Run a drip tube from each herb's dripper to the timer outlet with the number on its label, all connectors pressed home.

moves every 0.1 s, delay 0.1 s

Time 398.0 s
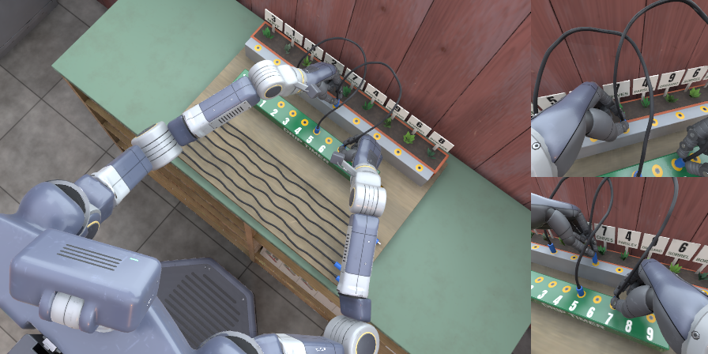C574 R556817365462583540563491577000t515537624i516555626m507544574r490540566l478539559e550795247 L550809395550583473442508419000t515464624i516446626m506457573r490459564l479461558e441795356

R499500500t501512496m500500497r500500497 L499500497m500500497r500500497l501500498
R498502501m500500497r500500497l501500498 L499502497m500500497l500500498
R498504501m500500497l501500498 L499505497m500500497r500500497l500500498
R498507500t501512496i502488495m500500497r500500497l500500498 L499507498t501489497i502511496m500500497r500500497l500500498
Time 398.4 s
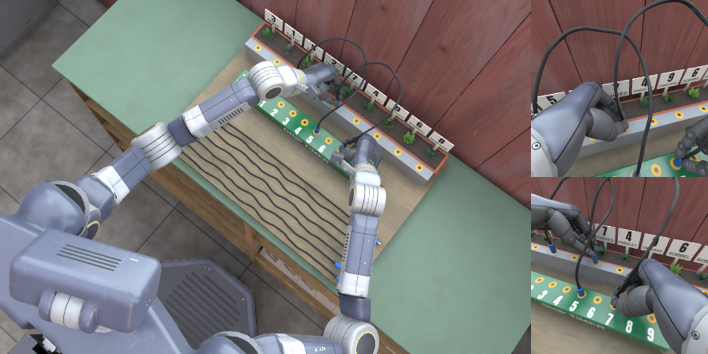C574 R555817365462583540563491577000t515538624i517555626m507544570r490540562l479539556e550795247 L550809394550582473443509419000t515463624i516446626m506457569r490460561l479460555e441795355

R498509500m500500497r500500497l500500498 L499509499t501488497i502512496m500500497l500499498
Rm500500497l500500498 L500510500t501488496i502512495m500500497r500499497l500499498
Rm500500497r500501497l500501498 Lt500488496m500500497l500499498
R500508501 Lt500488496i502513495
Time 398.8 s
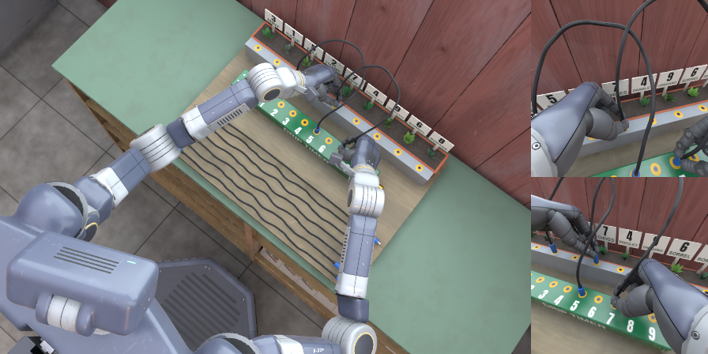C574 R555817365462583541563490577000t516539624i517555625m507544566r490540559l479540553e550796247 L550810394551582474443509419000t516463624i517446626m506456565r491459557l479460552e441796355

Rm500500497l500501499 Lm500499498r499499499l500499499
hold
Rm500501498r499501499l500501499
R500508499 L499509500r500498499
